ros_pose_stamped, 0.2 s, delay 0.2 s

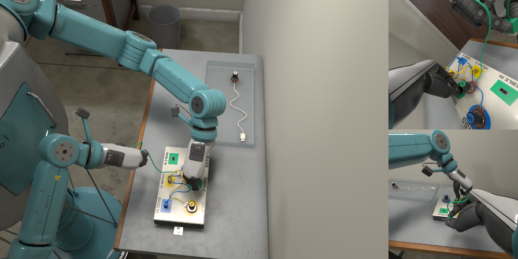R 369 89 108, 8 57 -82, 99 -13 0, 0, tips 15 36 124, 17 54 126, 6 45 63. L 518 73 54, 5 -3 -100, 1 100 -3, 0, tips 15 -41 125, 17 -52 125, 7 -44 74. Base. Camera 605 -290 839, -13 55 -83, 97 23 0
right_pose: {position: {x: 0.3695, y: 0.0893, z: 0.1078}, orientation: {x: -0.717, y: -0.629, z: -0.228, w: 0.198}}
right_gripper: {position: 0.0000}
right_thumb: {thumb_x: 0.0151, thumb_y: 0.0360, thumb_z: 0.1239}
right_index: {index_x: 0.0165, index_y: 0.0545, index_z: 0.1256}
right_middle: {middle_x: 0.0064, middle_y: 0.0447, middle_z: 0.0631}
left_pose: {position: {x: 0.5182, y: 0.0727, z: 0.0536}, orientation: {x: 0.003, y: 1.000, z: -0.015, w: 0.027}}
left_gripper: {position: 0.0000}
left_thumb: {thumb_x: 0.0147, thumb_y: -0.0408, thumb_z: 0.1251}
left_index: {index_x: 0.0166, index_y: -0.0522, index_z: 0.1254}
left_middle: {middle_x: 0.0066, middle_y: -0.0437, middle_z: 0.0740}
base: {forward: 0.0000, left: 0.0000, turn_left: 0.000}

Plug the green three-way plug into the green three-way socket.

right_pose: {position: {x: 0.3696, y: 0.0892, z: 0.1077}, orientation: {x: -0.717, y: -0.629, z: -0.228, w: 0.198}}
right_thumb: {thumb_x: 0.0167, thumb_y: 0.0496, thumb_z: 0.1188}
right_index: {index_x: 0.0187, index_y: 0.0412, index_z: 0.1200}
right_middle: {middle_x: 0.0064, middle_y: 0.0447, middle_z: 0.0630}
left_pose: {position: {x: 0.5167, y: 0.0731, z: 0.0658}, orientation: {x: -0.034, y: 0.999, z: -0.015, w: 0.023}}
left_gripper: {position: 0.0100}
left_thumb: {thumb_x: 0.0156, thumb_y: -0.0274, thumb_z: 0.1246}
left_index: {index_x: 0.0153, index_y: -0.0665, index_z: 0.1259}
left_middle: {middle_x: 0.0066, middle_y: -0.0438, middle_z: 0.0741}
base: {forward: 0.0001, left: 0.0002, turn_left: 0.001}
